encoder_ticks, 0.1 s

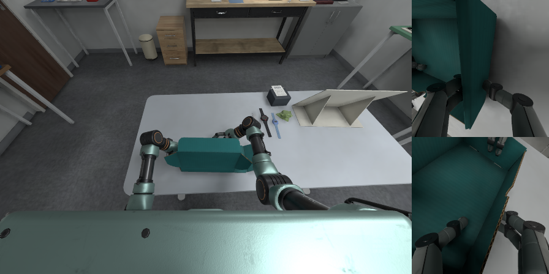R joints 22 -2 63 40 -90 -37, 519 -68 30, -6 66 -75, 82 45 34, 44, tips 0 -30 145, 12 32 146, -12 31 147. L joints 2 -2 98 23 -89 -86, 466 132 38, 17 -41 -89, 1 91 -42, 8, tips 0 11 142, 12 -14 143, -12 -15 145. Torso joints 743. Base. Head 0 57. Camera 120 1 741, 54 0 -84, 0 -100 0
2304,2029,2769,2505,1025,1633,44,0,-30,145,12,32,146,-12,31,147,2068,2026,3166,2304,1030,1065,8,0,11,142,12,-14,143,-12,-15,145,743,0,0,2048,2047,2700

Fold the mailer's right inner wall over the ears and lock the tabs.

2290,2026,2756,2505,1046,1601,50,0,-42,148,12,19,144,-12,31,146,2029,2019,3211,2308,1119,1041,0,0,-12,130,12,-4,140,-12,-4,140,742,0,0,2048,2047,2700
